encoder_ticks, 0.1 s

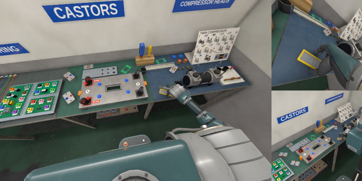R joints -9 46 -12 105 10 -59 57, 461 -354 28, 1 0 -100, 89 -46 1, 62, tips 15 8 124, 23 85 125, 6 86 125, -10 40 66, -21 39 60. Torso joints 794. Base. Head -10 60. Camera 137 -17 718, 48 -8 -87, -17 -98 0
1947,2575,1911,3247,2167,1373,2701,62,15,8,124,23,85,125,6,86,125,-10,40,66,-21,39,60,794,0,0,2048,1934,2730

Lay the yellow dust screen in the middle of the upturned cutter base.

1947,2566,1906,3231,2157,1387,2701,63,15,9,124,24,85,125,6,86,125,-10,40,66,-21,39,60,794,0,0,2048,1935,2729
